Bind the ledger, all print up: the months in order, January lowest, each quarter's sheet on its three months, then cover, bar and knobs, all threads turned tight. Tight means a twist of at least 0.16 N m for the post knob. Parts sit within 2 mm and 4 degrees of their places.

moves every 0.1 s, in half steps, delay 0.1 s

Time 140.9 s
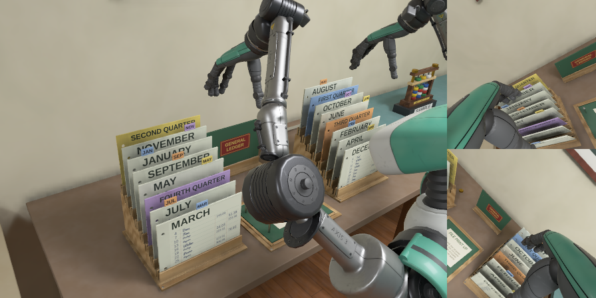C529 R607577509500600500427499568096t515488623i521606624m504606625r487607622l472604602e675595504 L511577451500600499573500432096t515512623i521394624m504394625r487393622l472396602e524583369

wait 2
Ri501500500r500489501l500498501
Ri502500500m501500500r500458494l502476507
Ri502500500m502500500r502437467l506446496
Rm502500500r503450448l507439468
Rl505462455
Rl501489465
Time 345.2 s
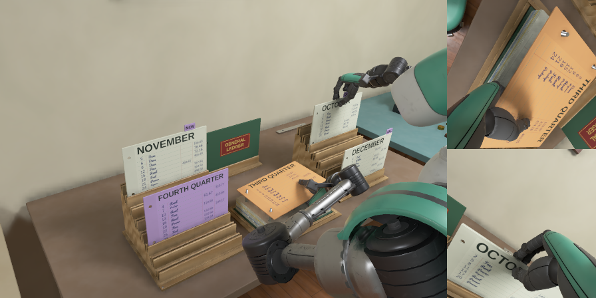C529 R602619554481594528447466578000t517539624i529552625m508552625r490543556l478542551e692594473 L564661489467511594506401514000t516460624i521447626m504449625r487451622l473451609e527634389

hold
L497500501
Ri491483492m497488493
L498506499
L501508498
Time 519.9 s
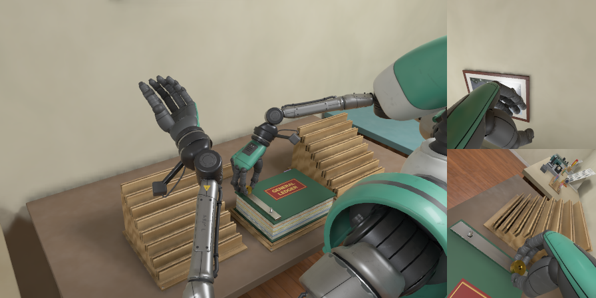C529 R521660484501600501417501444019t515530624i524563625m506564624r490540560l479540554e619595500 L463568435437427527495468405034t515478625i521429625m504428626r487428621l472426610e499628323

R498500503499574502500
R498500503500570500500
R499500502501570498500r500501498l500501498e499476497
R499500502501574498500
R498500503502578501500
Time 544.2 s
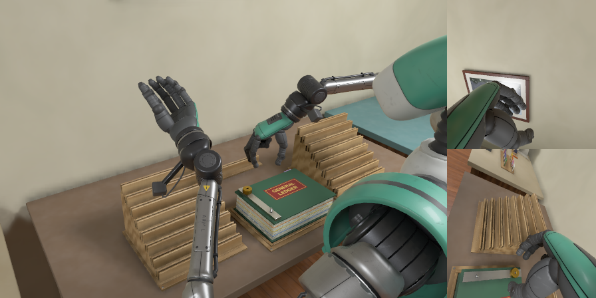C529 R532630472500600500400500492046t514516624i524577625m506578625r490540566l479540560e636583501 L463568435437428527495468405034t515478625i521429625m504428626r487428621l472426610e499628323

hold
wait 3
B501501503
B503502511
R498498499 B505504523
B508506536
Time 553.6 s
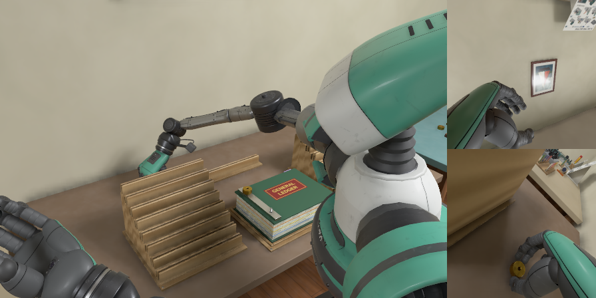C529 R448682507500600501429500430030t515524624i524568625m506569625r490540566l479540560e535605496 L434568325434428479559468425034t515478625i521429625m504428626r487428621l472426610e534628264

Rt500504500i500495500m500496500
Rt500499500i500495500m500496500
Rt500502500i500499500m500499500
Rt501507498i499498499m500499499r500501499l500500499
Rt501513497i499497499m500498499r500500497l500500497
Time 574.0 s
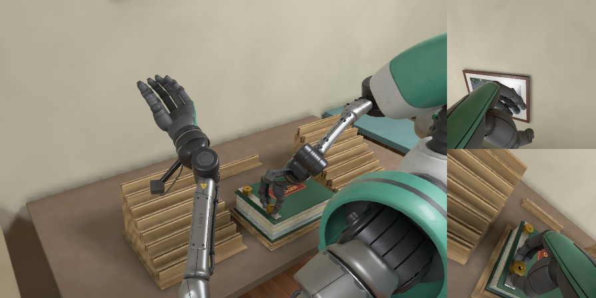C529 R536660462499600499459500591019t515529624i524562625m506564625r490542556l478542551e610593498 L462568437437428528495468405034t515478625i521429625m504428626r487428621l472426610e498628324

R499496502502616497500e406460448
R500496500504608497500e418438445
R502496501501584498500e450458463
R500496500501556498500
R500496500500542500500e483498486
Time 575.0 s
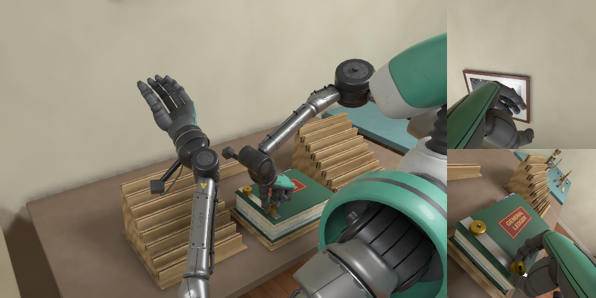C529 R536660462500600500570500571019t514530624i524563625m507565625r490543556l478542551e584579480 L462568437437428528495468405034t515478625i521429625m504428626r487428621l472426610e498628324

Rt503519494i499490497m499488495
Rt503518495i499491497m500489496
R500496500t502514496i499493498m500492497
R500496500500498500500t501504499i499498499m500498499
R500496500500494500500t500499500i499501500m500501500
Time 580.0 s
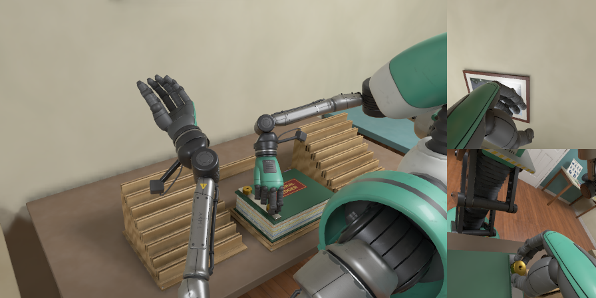C529 R537660462500600500498500400019t514529624i524563625m506565626r490540564l479539558e610593498 L462568437437428528495468405034t515478625i521429625m504428626r487428621l472426610e498628324

R500498500500614500500r500500497l501501498
R500498500500602500500m499486494r500500497l501501498e565460506
R501498503502586501500r500500497l500500498e538442498
R501498503502576501500
R501498503502570501500r500501497l500500498
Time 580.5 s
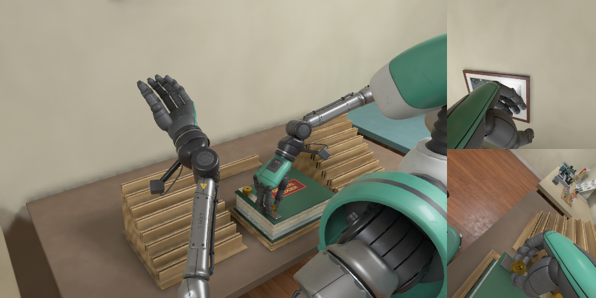C529 R537660462501600500425501433019t515530624i524563625m506564626r491540560l479540555e628584501 L462568437437427528495468405034t515478625i521429625m504428626r487428621l472426610e497628324

R501498503502566501500e507466495
R502498501502562501500e509502500 Le500498500
R500498500500564500500t502523492r499501499l500501498e514540508
R499498502501578498500
R499498502503594499500
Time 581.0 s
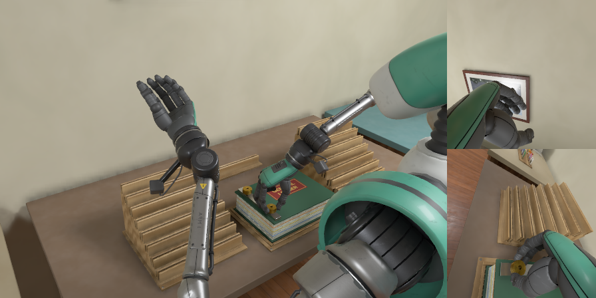C529 R537660462501600499400500492019t516530624i524563625m506564626r490541557l479541552e631581501 L462568437437428528495468405034t515478625i521429625m504428626r487428621l472426610e497628324

R499498502502606501500r500501499l500501499
R499496502502612501500
R497496501502616501500e398516482
R497496501503616499500
R497496501503616499500e394522464
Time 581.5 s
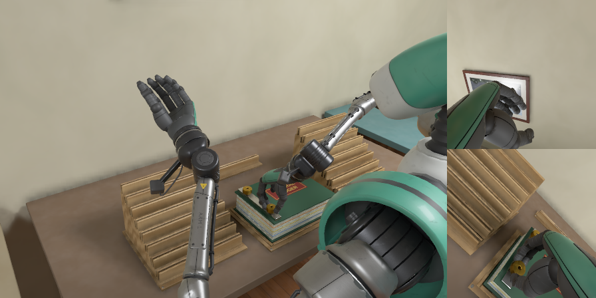C529 R536660462499600499436500577019t516529624i524562625m506563625r490542556l478542551e616588500 L462568437437428528495468405034t515478625i521429625m504428626r487428621l472426610e497628324

R499496502501616498500e404518458
R499496502501616498500t502525491m499488495r500501500e407486449
R498496499502614497500e417458447
R498494499502592497500e438452454
R500494500501564498500e463464468
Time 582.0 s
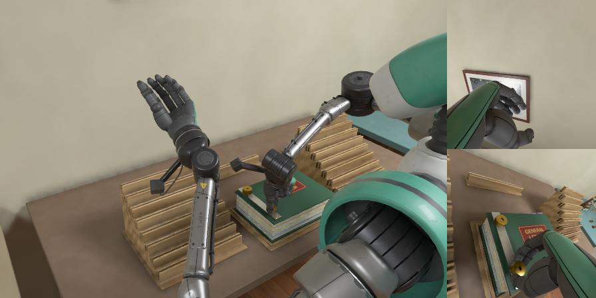C529 R536660462499600500522500597019t515529624i524562625m505563626r490543556l478542551e592588489 L462568437437427528495468405034t515478625i521429625m504428626r487428621l472426610e498628324

R500494500500548500500
R500496500500542500500e484496487
R499496497498540499500e480472478
R499496497498536499500e473424458
R500494500500522500500e482428463
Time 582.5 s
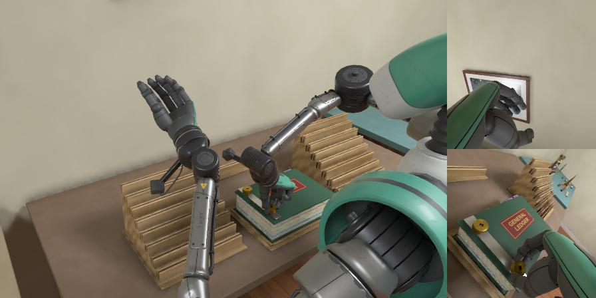C529 R536660462500600500566500575018t515530624i524562625m505564626r490543556l478542551e585583483 L462568437437428528495468405034t515478625i521429625m504428626r487428621l472426610e497628324

hold
hold
R500496500
Rt502516495i498492498m500491496
R500496500500498500500t500504499i500498499m500498499
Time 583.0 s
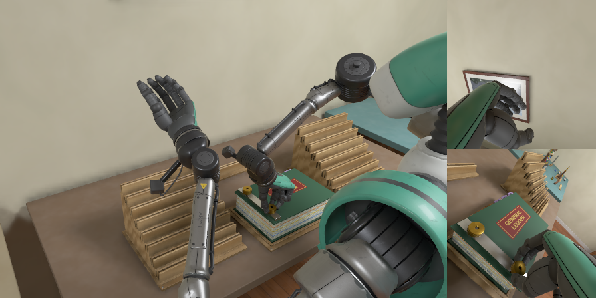C529 R536660462500600500571500570019t515530624i524562625m505564626r490543556l478542551e583574478 L462568437437428528495468405034t515478625i521429625m504428626r487428621l472426610e498628324

R500496500500492500500t500499500i500501500m500501500
R500496500500480500500t500499500i500501500m500501500
R500498500500460500500t500498500i500502500m500502500e509480500
R503500499498426499500t500498500i500503500m500502500e522482514
R503500499498400499500t500494500i500507500m500507499r500499502l500499501e542500539
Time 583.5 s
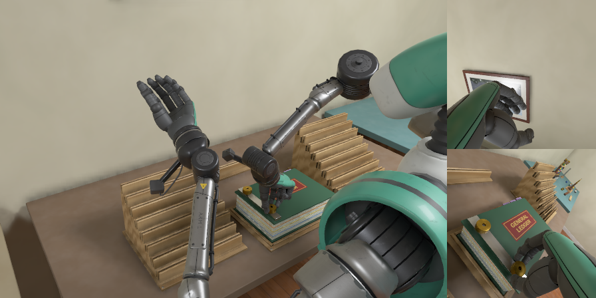C529 R536660462500600500555500584024t515527624i524565625m505567626r490543556l478542551e584572478 L462568437437428528495468405034t515478625i521429625m504428626r487428621l472426610e497628324

R502500501499388502500t500494500m501506499r500497503l501498505e557504550
R502502501499386502500t500496500m501503499r500498506l500499504
R502500501499386502500r500499504l501498504
R503500499499386502500r500500503l500499504e584474538
R503500499500386500500r500500502l501499504
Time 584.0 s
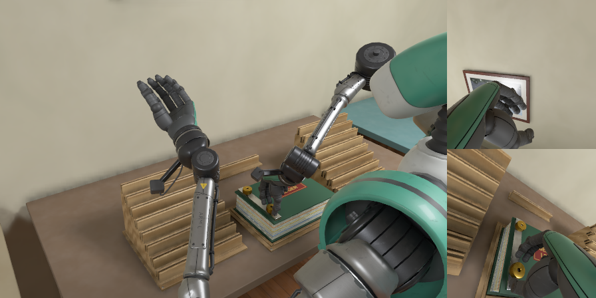C529 R536660462500600500469500595035t515521624i524571625m506572625r490540561l478540555e598570488 L462568437437428528495468405034t515478625i521429625m504428626r487428621l472426610e498628324

R504500497498386499500r500500502e605506542
R504500500497386501500r500500502e616534546
R505502503497392501500r500500502l500500501
R503500504497408501500r500500502
R502500501497422501500
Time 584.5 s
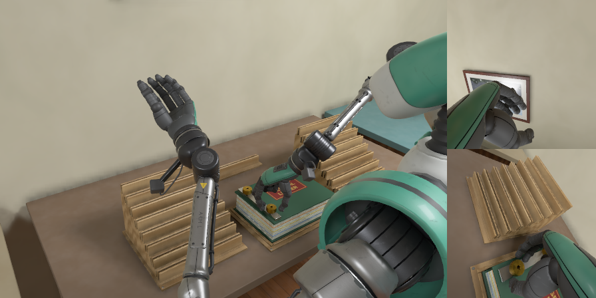C529 R537660462501600501401501517036t515521624i524571625m506572625r490540565l479539559e622571498 L462568437437427528495468405034t515478625i521429625m504428626r487428621l472426610e497628324

R500500500497430501500
R499498502497440501500e489458483
R498498503499452502500e498498499
R499498502499458502500
R500500500497456501500e529576530
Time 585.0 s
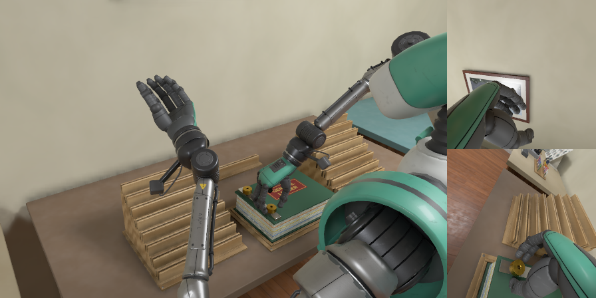C529 R537660462500600501407500464036t515521624i524571625m506572625r490540566l479539560e624564495 L462568437437428528495468405034t515478625i521429625m504428626r487428621l472426610e497628324

R500500500498456499500e526588528 Le499502502
R500502500500442500500e517598523
R500498500499420502500e497600514
R503502499497404501500
R503500499497394501500
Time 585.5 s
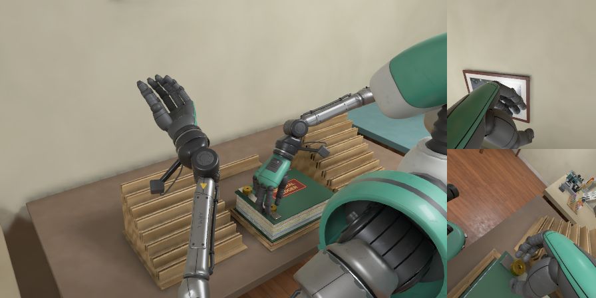C529 R537660462500600501432501426036t515521624i524571625m506572625r490540566l479539560e627586501 L462568437437428528495468405034t515478625i521429625m504428626r487428621l472426610e498628324

R498498499499388502500
R498500499500384500500e400516474
R498500499500384500500
R497500501502384501500e401498459
R497500501503402499500e415486460
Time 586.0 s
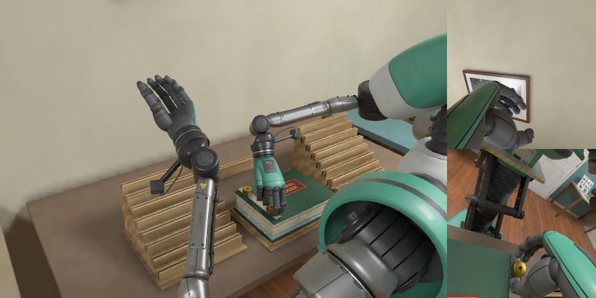C529 R537660462499600499533499406036t515521624i524571625m506572625r490540566l479539560e607595497 L462568437437428528495468405034t515478625i521429625m504428626r487428621l472426610e497628324

R497498501503444499500
hold
hold
R502500501503500499500
hold
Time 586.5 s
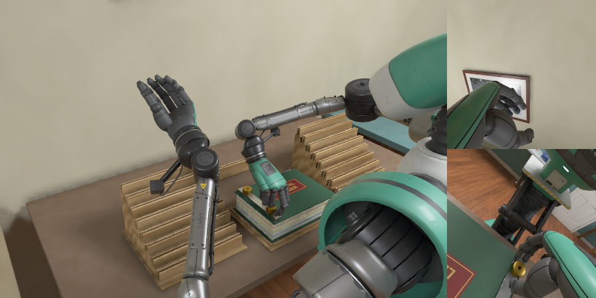C529 R537660462500600499563499423036t515521624i524571625m506572625r490540566l479539560e597594492 L462568437437428528495468405034t515478625i521429625m504428626r487428621l472426610e497628324

Rt500502500i500498500m500498500
Rt500505500i500495500m500495500
Rt500505500
R500500500500502500500t500505500i500495500m500495500
R500498500500504500500t500504500i500495500m500495500
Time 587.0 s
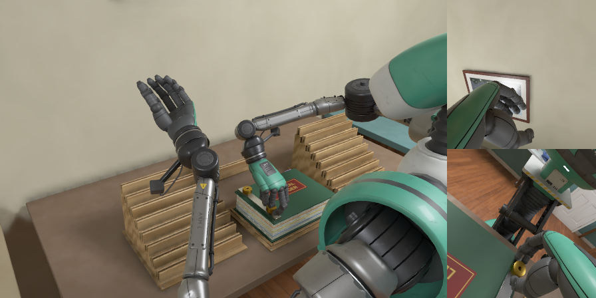C529 R537660462500600500563500423026t515526624i524567625m506568625r490540566l479539560e596594492 L462568437437428528495468405034t515478625i521429625m504428626r487428621l472426610e497628324

R500498500500510500500t500504500i500495500m500495500
R500500500500520500500t500499500i500494500m501500500
R500500500500552500500t500503499i499498499m500498499e539496520
R502500501502588501500t501514496i498495498m500493497r500500498l500501498
R502498501502610501500t503523493i498492497m499489496r500500497l501500497e593490538
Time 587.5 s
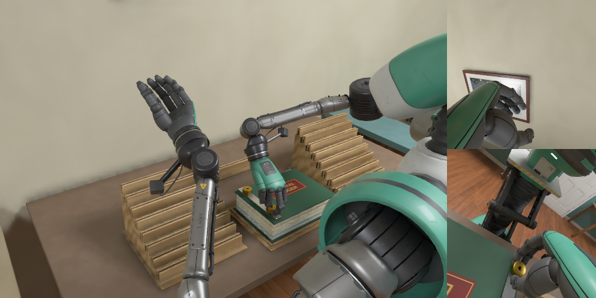C529 R537660462500600500541500409022t515527624i524562626m507565626r490540566l479539560e600594494 L462568437437428528495468405034t515478625i521429625m504428626r487428621l472426610e497628324

R502498501500616500500t503526491i498488496m499486494l501500497
R500498500500616500500t503524492r500500497l501501497e596480526
R500498500500616500500i498488496r500500497l501500497
R500498500501604503500l500500498e573458508
R499498502501588503500r500500497l500500498e544442499
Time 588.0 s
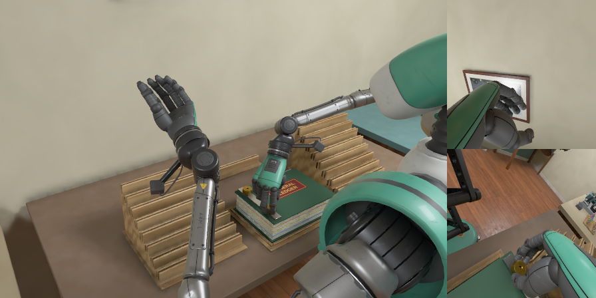C529 R537660462501600501453501412018t514530624i524562625m506565625r490540561l479540555e623590501 L462568437437428528495468405034t515478625i521429625m504428626r487428621l472426610e497628324

R498498503502578501500
R498498503502572501500r500501497l500501498
R500498504502564501500e507456492
R501498503500560500500e511500501
R499500502500560500500r499501499l500501499e514534508 Le499500497
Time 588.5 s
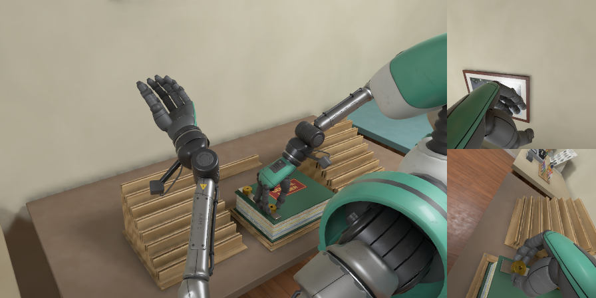C529 R537660462500600500406500467018t515530624i525562625m506565625r491541557l479540552e629576500 L462568436437428528495468405034t515478625i521429625m504428626r487428621l472426610e498628324

R501500503503572499500e504552509
R498498503503590499500
R498498503502604501500i497487496r500501499l500501499
R498496503502610501500e423516490
R498498503502614501500
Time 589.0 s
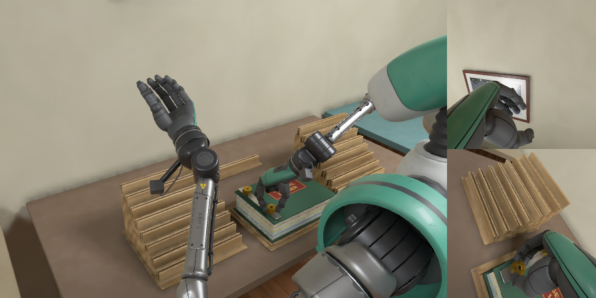C529 R536660462501600499405501531018t516530624i525562625m506564625r490542556l478542551e627585501 L462568437437428528495468405034t515478625i521429625m504428626r487428621l472426610e497628324

R498498503503616499500e391514474
R499498502503616499500
R499496502502616497500e398524457
R499496502502616497500e409496454
R502498501501616498500e414460445
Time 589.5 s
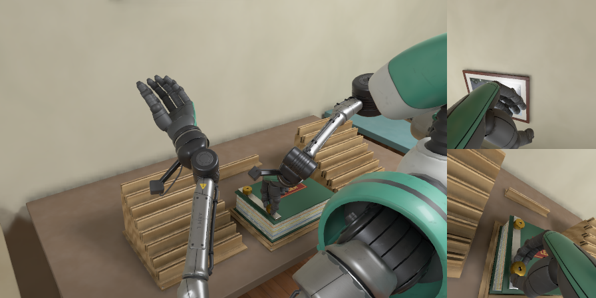C529 R536660462500600499486501599018t515529624i524561625m506564625r490542556l478542551e602591495 L462568437437428528495468405034t515478625i521429625m504428626r487428621l472426610e497628324

R502496501503600499500e435452452
R500496500501568498500e457458462
R500496500499544497500
R501496498498534499500e486494488
R501496498500532500500
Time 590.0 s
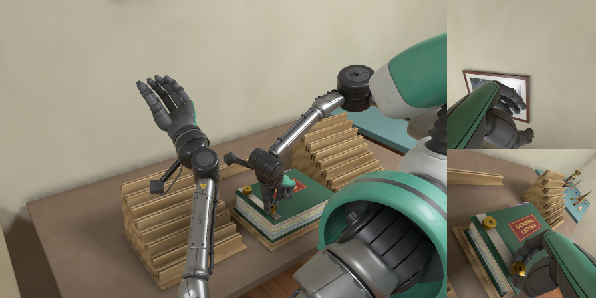C529 R536660462500600500548500588018t514529624i524561625m506564625r490542556l478542551e587583485 L462568437437428528495468405034t515478625i521429625m504428626r487428621l472426610e497628324

R501496498500532500500
R501498494499532497500e476442464
R501496498500524500500e472408448 Le500500500
R500494500502514501500
hold
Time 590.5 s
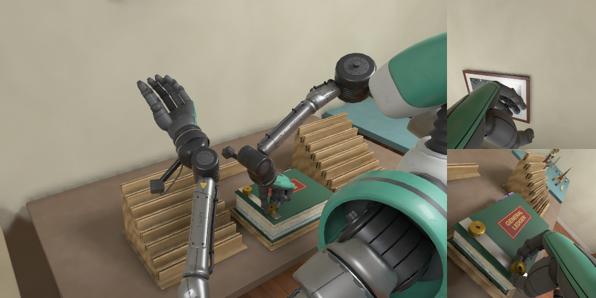C529 R536660462500600500571500571018t514530624i524562626m506564625r490542556l478542551e583574478 L462568437437428528495468405034t515478625i521429625m504428626r487428621l472426610e497628324

hold
Rt503522492i498489496m500488495r500501500
R501496498500496500500t501511497i499495498m500494498
R501496498500494500500t500501500i500501500m500501500r500499500
R500496500500482500500t500499500i500501500r500499500e504486497
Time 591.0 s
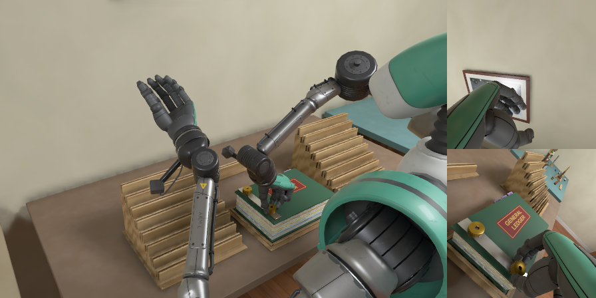C529 R536660462500600500570500571019t515529624i524563626m506565626r490543556l478542551e582573477 L462568437437428528495468405034t515478625i521429625m504428626r487428621l472426610e497628324

R500498500500464500500t500498500i500501500m500501500
R502500501500432500500t500498500i500501500m500501500e522492519
R502500501498404499500t500497500i500503500m500503500e542508544
R503500499498390499500t500493500i500508500m500506500r500500503l500499501
R503502499499386502500t500494500m500504500r500499504l501498505
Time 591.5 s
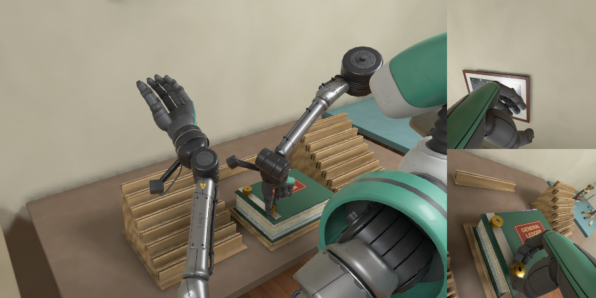C529 R536660462501600500523500597027t515525625i524566626m506569626r490542556l478542551e587571481 L462568437437427528495468405034t515478625i521429625m504428626r487428621l472426610e498627324

R502498501499386502500t500497500r500499507l500498504
R503500499500386500500i499501500l501498506e582474541
R503500499500386500500t500501500r500499504
R504500497497386501500r500500502l501500504e606508547
R503500499497386501500r500500502l500500502e622548556
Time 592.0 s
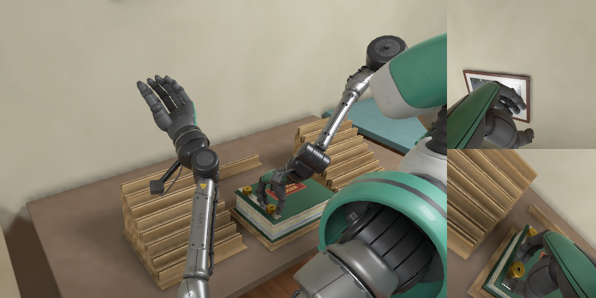C529 R536660462501600500430500571035t515521625i523572626m506572626r490540564l479539558e605566491 L462568437437428528495468405034t515478625i521429625m504428626r487428621l472426610e497628324

R503502502497388501500e611548543
R504502505497402501500r500500501
R501498503499420502500
R501500498497430501500
R500500500497438501500e484448480
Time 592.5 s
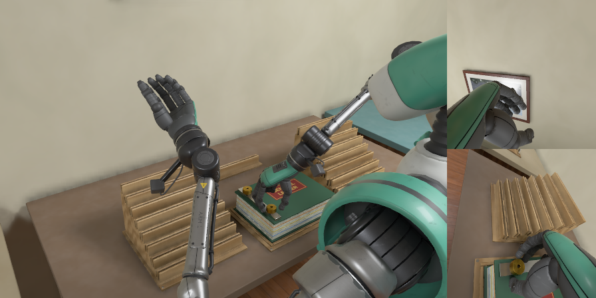C529 R537660462501600501400501493035t515522625i523572626m506572626r490540566l479539559e626571498 L462568437437427528495468405034t515478625i521429625m504428626r487428621l472426610e497628324

R498498503499448502500e491474491
R498498503499456502500
R500502500497456501500e527574529
R500498500497456501500e527586529
R502500501498444499500e515596522
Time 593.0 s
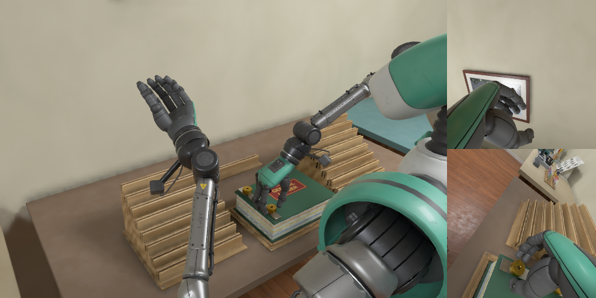C529 R536660462500600500413500451035t515522625i523572626m506572626r490540566l479539559e626571498 L462568437437428528495468405034t515478625i521429625m504428626r487428621l472426610e497628324

R503500499500422500500e497596514
R503498499499404502500
R501502498497394501500
R498500499499388502500e415528485
R497500501500386500500
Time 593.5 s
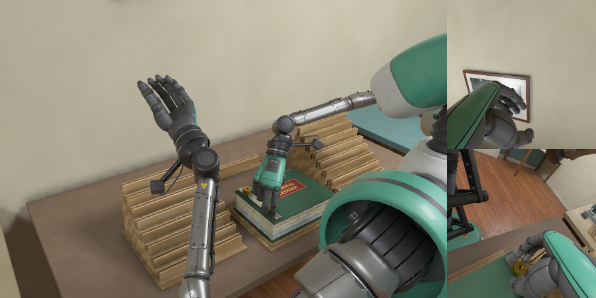C529 R537660462500600500471500404035t515522625i523572626m506572626r490540566l479539559e622592501 L462568437437428528495468405034t515478625i521429625m504428626r487428621l472426610e498628324

R497498501500384500500e399508467
R498500499500384500500
R498500499502398501500e417496461
R497500501503440499500
R499500502504478497500
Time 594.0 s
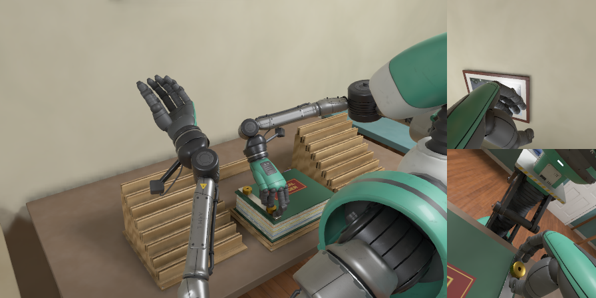C529 R537660462499600498561499421035t515522625i523572626m506572626r490540566l479539559e599595493 L462568437437428528495468405034t515478625i521429625m504428626r487428621l472426610e497628324

R501500503
hold
R500500500502500501500t500505500i500495500m501495500
R500500500t500506500i500494500m501494500
R500500500502502501500i500494500m500494500
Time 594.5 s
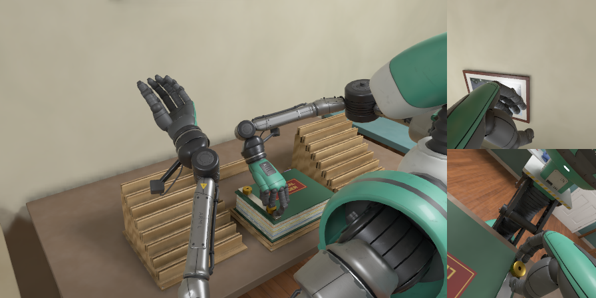C529 R537660462500600500564500423030t515524625i523569626m506569626r490540566l479539559e596594492 L462568437437428528495468405034t515478625i521429625m504428626r487428621l472426610e498628324

Rt500505500i500494500m500493500
R500498500500506500500t500505500i500494500m500493500
R500498500500514500500t500500499i500493500m500499499
R500500500500532500500t501508498i500496498m499494497
R500500500500566500500t502518495i499492497m499490495r500500498l500501498e552498526
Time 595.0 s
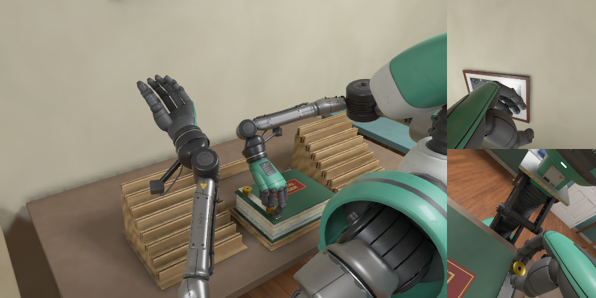C529 R537660462500600500558500418022t515527625i524562627m507565626r490540566l479539559e597594492 L462568437437428528495468405034t515478625i521429625m504428626r487428621l472426610e497628324

R502500501500598500500t503527491i498489495m499486494r500500497l501500497
R502498501500614500500t503527490i498488495l501500497e596490537
R502498501500616500500i497487495m500486494r500500497l501500498
R502498501502616501500m500485494r500500497l500500498e598476522
R500498500502612501500t503525491l500500498
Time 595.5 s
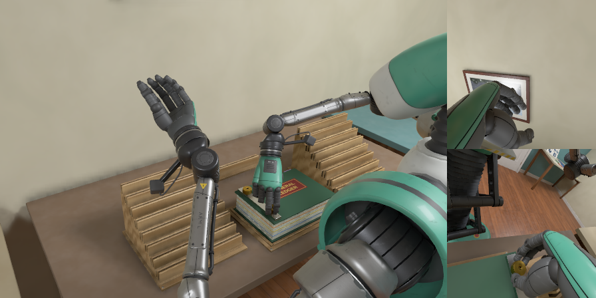C529 R537660462501600500473500404019t515530624i524562625m506564626r491540562l479539556e616593500 L462568437437428528495468405034t515478625i521429625m504428626r487428621l472426610e497628324

R499498502502598501500r500500497l500500498e563452505
R501498503499584502500e538440498
R500498504502576501500r499501497l500501498
R501500503502570501500e508450493
R501500503502564501500e511484497 Le499500502
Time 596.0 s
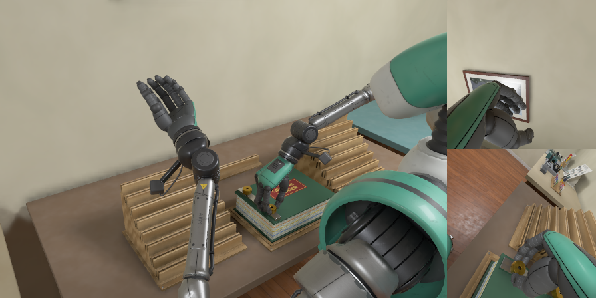C529 R537660462500600500412500452019t515530624i523563625m506564626r490541558l479540553e629581501 L462568436437428528495468405034t515478625i521429625m504428626r487428621l472426610e498628324

R501498503500562500500r500501499l500501499e516524504
R501500503501568498500e510548508
R501500503501584498500
R499498502503598499500r500501499l500501499
R499498502503608499500
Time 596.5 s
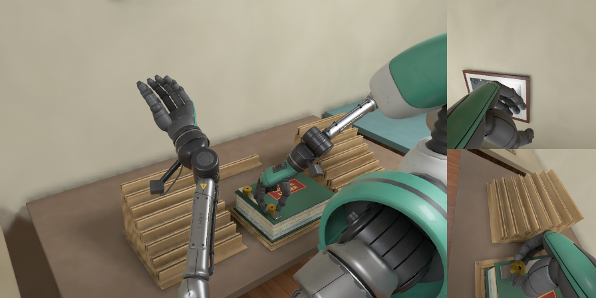C529 R536660462501600499401501514019t516530624i524563625m506564626r490542557l478541552e631585501 L462568437437428528495468405034t515478625i521429625m504428626r487428621l472426610e497628324

R499498502502614501500e408518485
R499496502502616501500
R499496502503616499500e389520468
R497496501503616499500
R498496499502616497500e398500453
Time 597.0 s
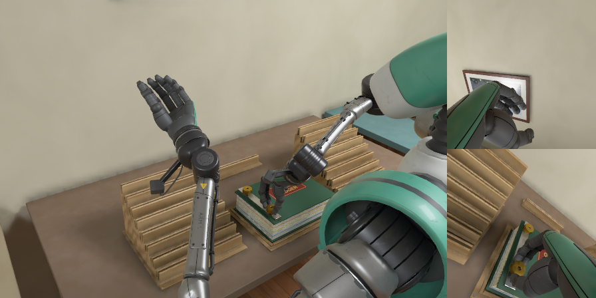C529 R536660462499600499459500591019t516529624i523562625m506563626r490542556l478542551e609591498 L462568437437428528495468405034t515478625i521429625m504428626r487428621l472426610e498628324

R500496500501616498500e407460446
R500496500501610498500e419438444
R498496499501584498500e449456460
R498496499501556498500
R498496499498542499500
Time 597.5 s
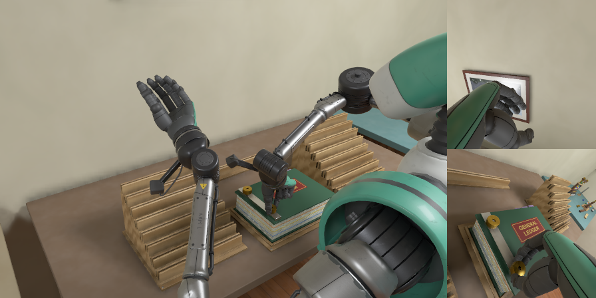C529 R536660462500600500540500592019t515529624i523562625m506563626r490542556l478542551e589585486 L462568437437428528495468405034t515478625i521429625m504428626r487428621l472426610e497628324

R498496499498540499500e490504492
R500496496498538499500e480468478
R499496497500534500500e475416459
R498496499500520500500e480424462
hold
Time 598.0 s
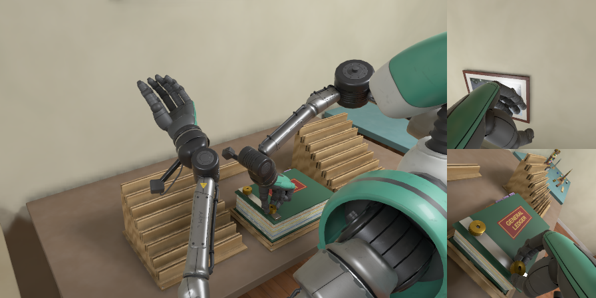C529 R536660462500600501570500571019t515529624i523562625m506563626r490542556l478542551e584579481 L462568437437428528495468405034t515478625i521429625m504428626r487428621l472426610e497628324

hold
hold
Rt502517495i499491497m500490496
R498496499499494502500t500504499i500498499m500498499
R498496499499482502500t500499500i500501500m500501500
